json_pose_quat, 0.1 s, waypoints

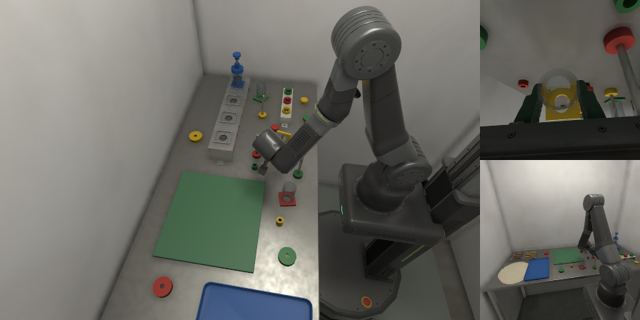R 415 -115 66, -16 -64 -75, 97 -24 0, 43. Base. Camera 433 556 824, 12 -61 -78, -99 -17 -2
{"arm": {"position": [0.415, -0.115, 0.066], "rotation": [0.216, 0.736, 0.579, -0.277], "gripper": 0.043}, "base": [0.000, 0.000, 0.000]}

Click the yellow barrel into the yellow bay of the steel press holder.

{"arm": {"position": [0.414, -0.114, 0.080], "rotation": [0.068, 0.772, 0.624, -0.100], "gripper": 0.033}}
